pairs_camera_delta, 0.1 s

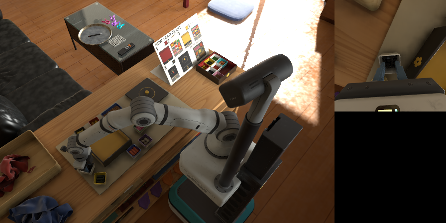R -406 281 1352, -1 59 81, 20 -79 58, 29. Base. Camera 1308, 0 -59 -81

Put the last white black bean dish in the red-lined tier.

position x=+0 y=+0 z=+0 rotation rx=+0.0 ry=-0.1 rz=+0.0 grip=+9
